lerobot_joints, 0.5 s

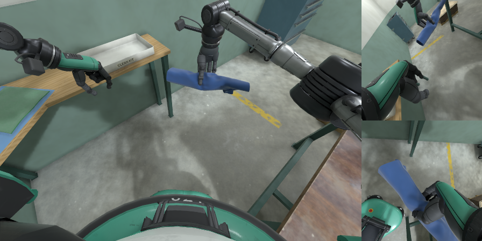R joints 80 14 -70 61 68 -96 44, 552 -47 154, -57 1 -82, 82 -2 -57, 27, tips 20 18 125, 19 63 127, 4 58 127, -13 55 122, -28 52 109. L joints 30 84 -25 114 99 -58 -23, 444 304 193, -1 0 -100, -70 72 0, 20, tips 15 -22 124, 16 -72 125, 6 -43 74, -10 -41 66, -21 -39 60. Torso joints 284. Base. Head 4 52. Camera 110 5 526, 55 4 -83, 6 -100 -1
{"right_j1.pos": 80.4, "right_j2.pos": 14.0, "right_j3.pos": -69.7, "right_j4.pos": 60.7, "right_j5.pos": 67.7, "right_j6.pos": -95.7, "right_j7.pos": 44.1, "right_grip.pos": 28, "right_thumb_x.pos": 20.1, "right_thumb_y.pos": 18.3, "right_thumb_z.pos": 124.8, "right_index_x.pos": 18.8, "right_index_y.pos": 62.8, "right_index_z.pos": 126.7, "right_middle_x.pos": 4.5, "right_middle_y.pos": 58.1, "right_middle_z.pos": 126.5, "right_ring_x.pos": -12.5, "right_ring_y.pos": 55.2, "right_ring_z.pos": 122.1, "right_little_x.pos": -28.0, "right_little_y.pos": 51.5, "right_little_z.pos": 109.4, "left_j1.pos": 30.1, "left_j2.pos": 83.8, "left_j3.pos": -25.0, "left_j4.pos": 114.1, "left_j5.pos": 99.0, "left_j6.pos": -58.2, "left_j7.pos": -22.9, "left_grip.pos": 21, "left_thumb_x.pos": 14.6, "left_thumb_y.pos": -22.1, "left_thumb_z.pos": 123.8, "left_index_x.pos": 15.6, "left_index_y.pos": -71.7, "left_index_z.pos": 125.2, "left_middle_x.pos": 6.0, "left_middle_y.pos": -43.5, "left_middle_z.pos": 74.1, "left_ring_x.pos": -9.9, "left_ring_y.pos": -40.6, "left_ring_z.pos": 66.0, "left_little_x.pos": -21.4, "left_little_y.pos": -39.1, "left_little_z.pos": 59.7, "t1.pos": 284.2, "forward.pos": 0.0, "left.pos": 0.0, "turn_left.pos": 0.0, "pan.pos": 3.7, "tilt.pos": 51.8}

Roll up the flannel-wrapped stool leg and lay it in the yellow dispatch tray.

{"right_j1.pos": 80.5, "right_j2.pos": 14.0, "right_j3.pos": -69.7, "right_j4.pos": 60.6, "right_j5.pos": 67.8, "right_j6.pos": -95.7, "right_j7.pos": 44.0, "right_grip.pos": 13, "right_thumb_x.pos": 18.2, "right_thumb_y.pos": 52.8, "right_thumb_z.pos": 114.5, "right_index_x.pos": 19.5, "right_index_y.pos": 40.8, "right_index_z.pos": 118.7, "right_middle_x.pos": 4.7, "right_middle_y.pos": 46.2, "right_middle_z.pos": 121.2, "right_ring_x.pos": -11.9, "right_ring_y.pos": 50.6, "right_ring_z.pos": 120.2, "right_little_x.pos": -27.6, "right_little_y.pos": 51.9, "right_little_z.pos": 108.8, "left_j1.pos": 30.2, "left_j2.pos": 83.6, "left_j3.pos": -25.1, "left_j4.pos": 114.1, "left_j5.pos": 98.8, "left_j6.pos": -58.4, "left_j7.pos": -22.7, "left_grip.pos": 21, "left_thumb_x.pos": 14.6, "left_thumb_y.pos": -22.2, "left_thumb_z.pos": 123.9, "left_index_x.pos": 15.2, "left_index_y.pos": -71.2, "left_index_z.pos": 125.1, "left_middle_x.pos": 5.9, "left_middle_y.pos": -43.6, "left_middle_z.pos": 74.1, "left_ring_x.pos": -9.9, "left_ring_y.pos": -40.7, "left_ring_z.pos": 66.2, "left_little_x.pos": -20.7, "left_little_y.pos": -39.4, "left_little_z.pos": 58.9, "t1.pos": 284.2, "forward.pos": 17.1, "left.pos": 0.7, "turn_left.pos": -2.0, "pan.pos": 3.6, "tilt.pos": 51.8}
